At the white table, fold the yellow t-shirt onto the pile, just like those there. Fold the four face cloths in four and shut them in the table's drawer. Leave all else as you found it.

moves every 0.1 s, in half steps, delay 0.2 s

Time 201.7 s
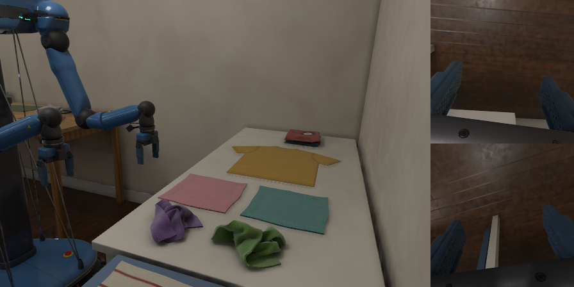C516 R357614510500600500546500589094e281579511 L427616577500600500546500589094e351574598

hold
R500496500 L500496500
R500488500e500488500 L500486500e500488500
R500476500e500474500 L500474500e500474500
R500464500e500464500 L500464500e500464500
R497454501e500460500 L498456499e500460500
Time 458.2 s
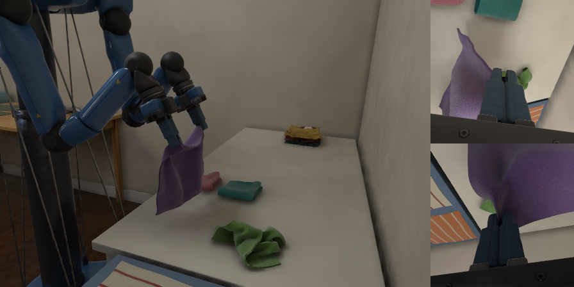C516 R475559449544588483536500593005e388559463 L492558491544588483582452469004e423558545

hold
hold
hold
hold
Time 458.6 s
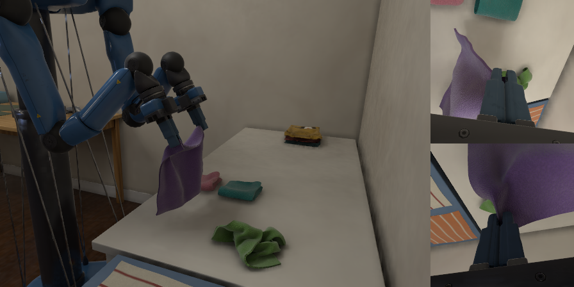C516 R475559449544588483536500593005e388559463 L492558491544588483582452469004e423558545

hold
hold
hold
hold
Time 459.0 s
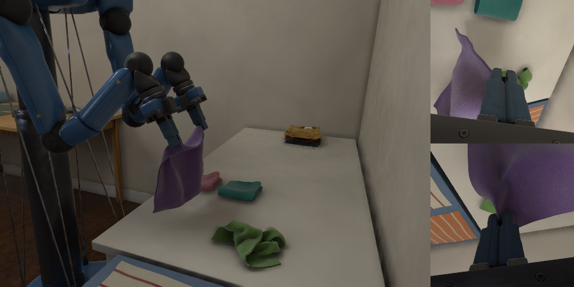C516 R475559449544588483536500593005e388559463 L492558491544588483582452469004e423558545

hold
hold
hold
hold
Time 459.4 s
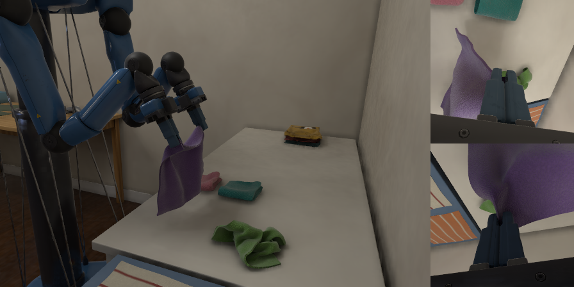C516 R475559449544588483536500593005e388559463 L492558491544588483582452469004e423558545

hold
hold
hold
hold
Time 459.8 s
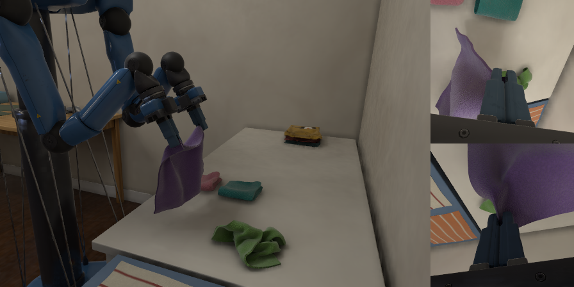C516 R475559449544588483536500593005e388559463 L492558491544588483582452469004e423558545

hold
hold
hold
hold
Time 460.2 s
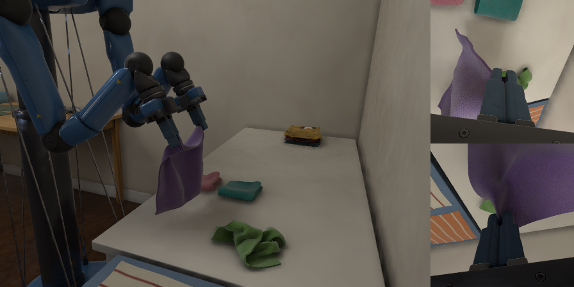C516 R475559449544588483536500593005e388559463 L492558491544588483582452469004e423558545

hold
hold
hold
hold
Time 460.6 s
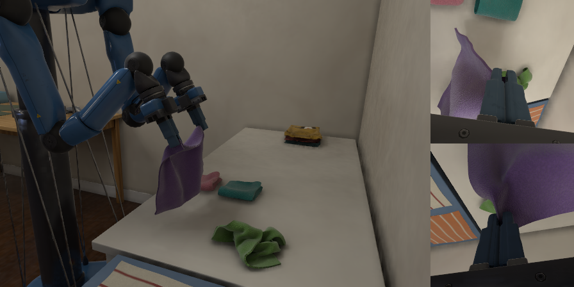C516 R475559449544588483536500593005e388559463 L492558491544588483582452469004e423558545

hold
hold
hold
hold
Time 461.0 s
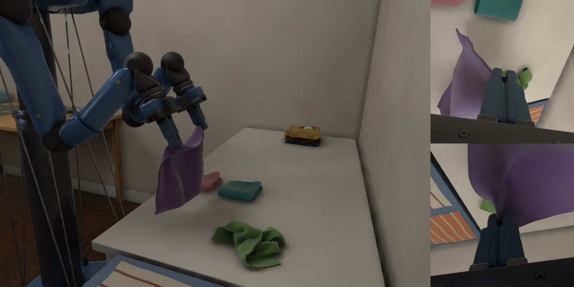C516 R475559449544588483536500593005e388559463 L492558491544588483582452469004e423558545

hold
hold
hold
R479500508500500496500 L478502510497502497500
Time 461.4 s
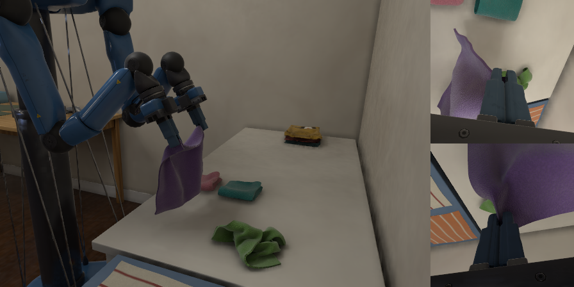C516 R475559449544588483536500593005e388559463 L492558491544588483582452469004e423558545

R457502513499500493500 L459504518497502492500
R448502518497500492500 L450504523497500492500
R448502518497502492500 L447504524497500492500
R449502516497502492500 L451504521497500492500
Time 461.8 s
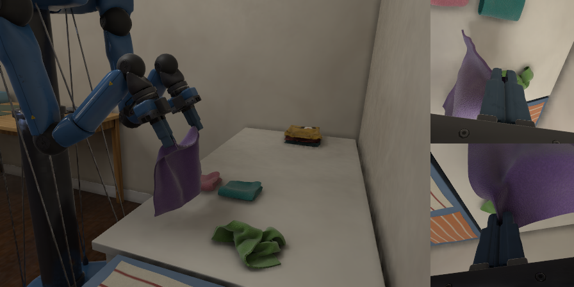C516 R468560451548586482536500593005e379561464 L485559494548586481580449469004e416560551

R451504515497500492500 L455506521497500492500
R454504514497500492500 L455508521497500492500
R457510513498500495500 L456512519498500495500
R474534508501500503500 L475534511501500503500
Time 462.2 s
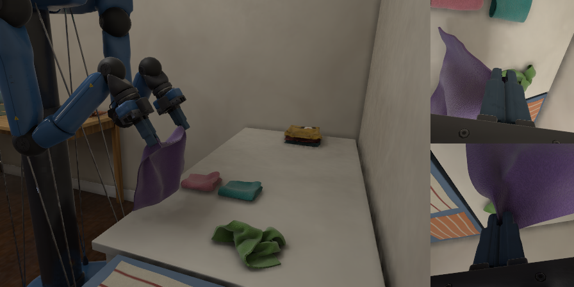C516 R457561455553582480536500593005e363562464 L474561499553582479577443470004e405562561

R497554501506502511500 L499554502506500511500
R524548491506500516500 L524548491507500514500
R541530484505500513500 L540530485505500513500
R544522481505500513500 L545522483505500513500
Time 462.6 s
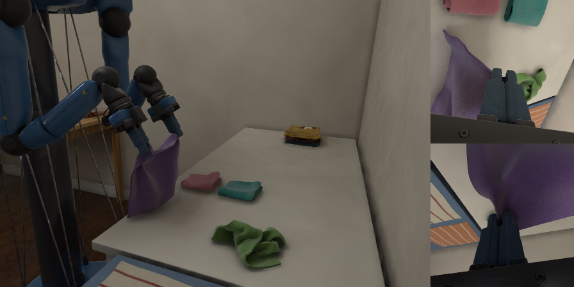C516 R455569455548586482536500593005e360562464 L473569500548586482580448469004e403562564

R542520484506500511500 L541520484505500513500
R537522486504502511500 L535524485504502511500
R533526486504502511500 L533528486502500510500
R532528488505500509500 L533528486503500508500
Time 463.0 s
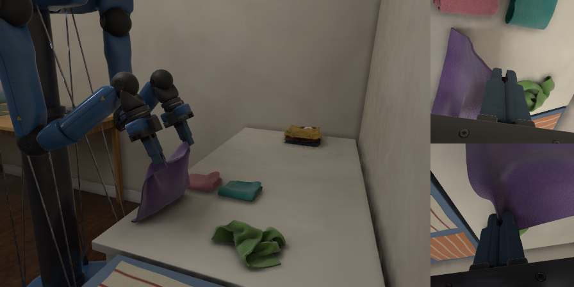C516 R465575451539591485536500593005e373562464 L482575496539591484584458467004e411561556

R535530487503500508500 L535528487505500509500
R535532485503500508500 L535532487504500511500
R535532487505500509500 L535532487504500511500
R529530489503500508500 L532532488503500508500
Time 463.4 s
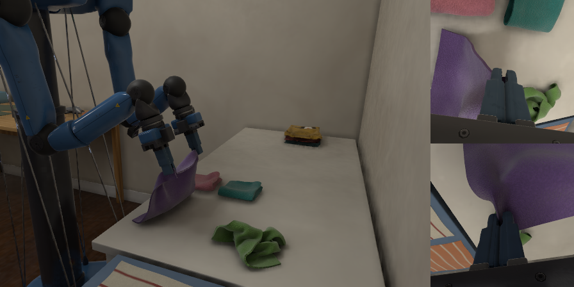C516 R473582449533594488536500593005e381560463 L490582493533594487587465466004e418560551

R527532490501500507500 L527532490502500505500
R525534489502500505500 L522534490502500505500
R525534489504502506500 L524532491502500505500
R524534491504502506500 L524534491503500508500
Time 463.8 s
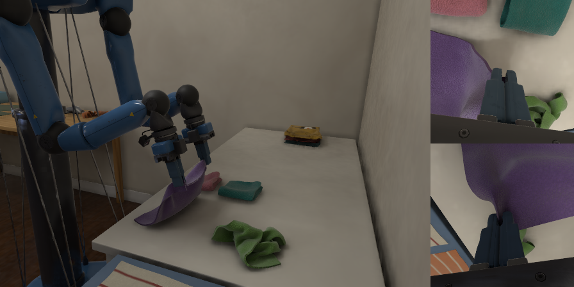C516 R479589446527596490536500593005e388559461 L496590491528595489589470466004e423558547

R524532491502500505500 L525532489
R514518493 L514520493501500503500
R503504499
hold
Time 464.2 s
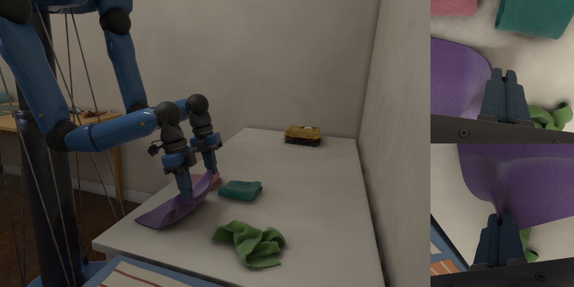C516 R484596444523597491536500593005e393557460 L501596489524597490590474465004e427556545

R497498501
hold
L502500501501500503500
R503500499
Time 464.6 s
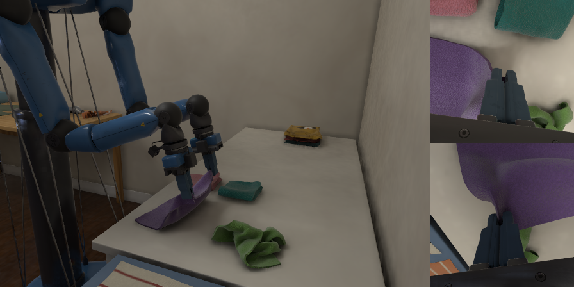C516 R484596444524597491536500593005e393557460 L501596489524597490590474465004e427556545

R503500499
hold
hold
R499504497498504495500 L507504490498504495500
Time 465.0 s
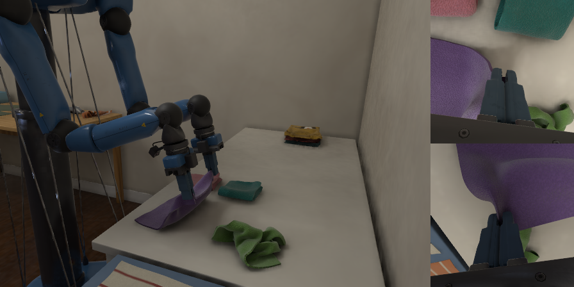C516 R484596444524597491536500593005e393557460 L501596489523597491590475465004e427556544

R498510495495510491500 L518510480496508489500
R498512495496510489500 L522512477495510487500
R495512496495510487500 L516510479495510487500
R482510505492508483500 L493508497492508483500
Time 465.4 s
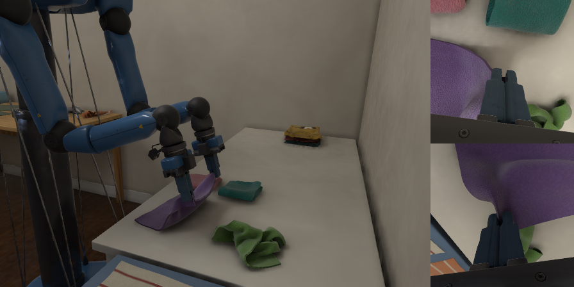C516 R484598443528595487541500591005e390558461 L504598486529595487587469461004e427556544

R468504516490506480500 L467504514490506480500
R459500523489504477500 L455500521487504476500
R456500524487504476500 L456500524488504474500
R457500522487504476500 L457502522489504477500
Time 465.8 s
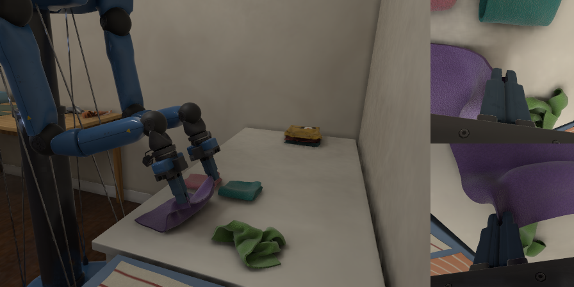C516 R479599445539590480545500589005e380561463 L501599486539590480580456460004e421559549

R462504520489504477500 L459504521489502477500
R466510517490502478500 L463508518489502477500
R468514516491500481500 L468514516490502480500
R468516516491500482500 L471516515489500482500
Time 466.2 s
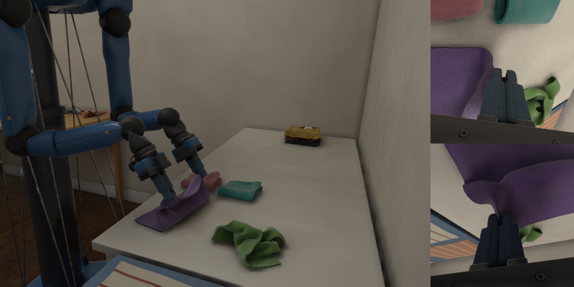C516 R469600450555578471547500588005e357562464 L490600492556578471569437464004e402562566

R468518516489502482500 L468518516489500482500
R468518516490502480500 L468518516490500480500
R471518515491500481500 L468518516491500481500
R474520514491500482500 L471520515491500482500
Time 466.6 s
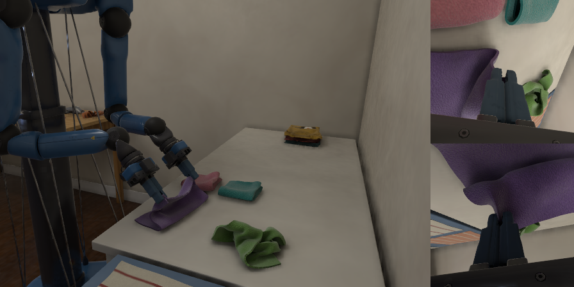C516 R463604454564568465547500588005e348561462 L484604495565568466560427468004e395561574

R476524513491500482500 L474522514491500482500
R479524512491500482500 L476524513491500482500
R482522511491500485500 L477522511490500484500
R488514508495500491500 L485514509493500490500
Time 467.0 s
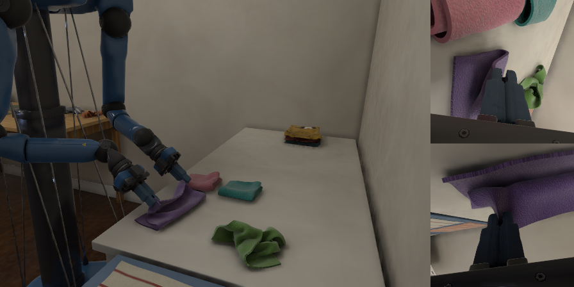C516 R457608457573556461547500588005e340559457 L478608498574556461549417474004e389559583

hold
L500500500
hold
hold
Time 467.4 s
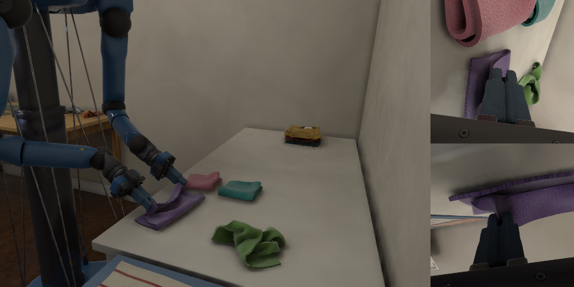C516 R455611458577550460547500588005e339558454 L475611500577550459544413477004e388558587

R520472490502502501500 L521472488502500501500
R539446478503502503500 L543446478503500503500
R545438474504500506500 L551438475504500506500
R547442473502500505500 L552444473505500504500
R554464470 L558464470
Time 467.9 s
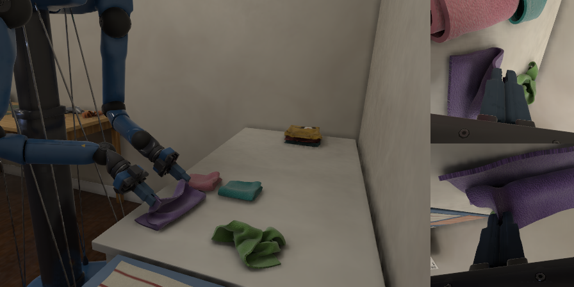C516 R460603455575552460547500588005e341559458 L481603496576552460546415476004e390560581

R562488467 L566488467500500500500
R564498466 L570498464
R562502465 L569502466
R555514471503502503500 L558514470501500503500
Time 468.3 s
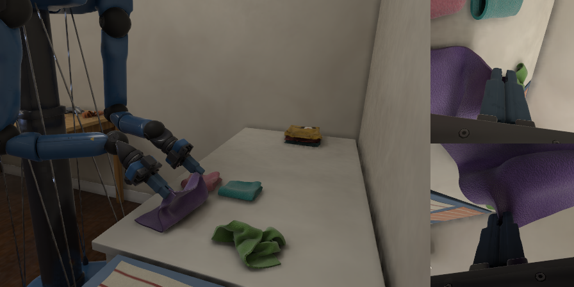C516 R473597448574554460547500588005e352561463 L495597489575554461547416474004e398562570

R546528477 L547528473502500505500
R541532479502500505500 L543532478502500505500
R536530479504500506500 L540530481502500505500
R523518489 L524518487503500503500
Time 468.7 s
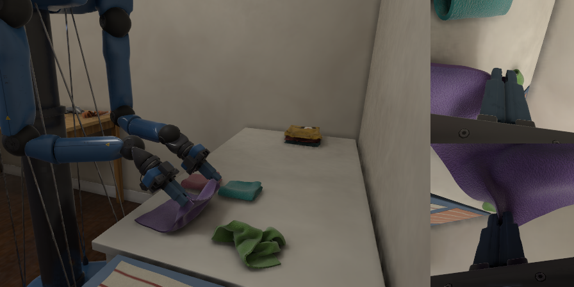C516 R484601443573555461548500588005e361562464 L506601483574556461549417474004e406562562

R506506496
hold
L497498503
hold
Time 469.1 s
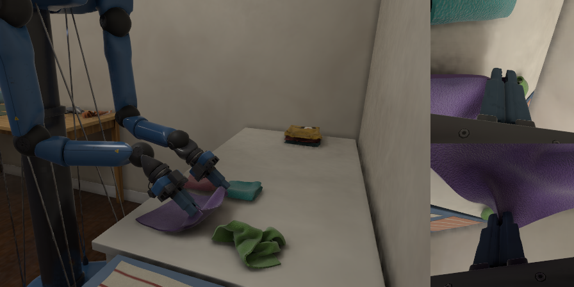C516 R489605440572558462547500588005e368562464 L512605480572558462551419472004e411561557

hold
hold
hold
hold
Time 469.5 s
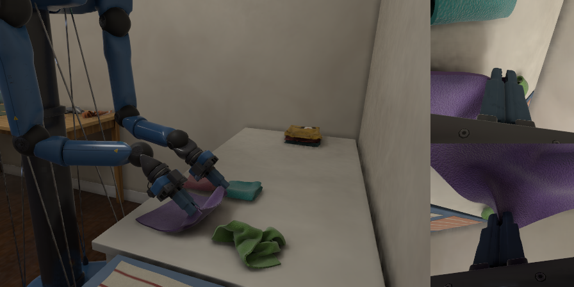C516 R489605440572558462547500588005e367562464 L512605481572558462551418473004e411561557

hold
R499476502502496505500 L494474504502496505500
R498454504504490511500 L490448508504490511500
R498446504506490511500 L488438508505490513500
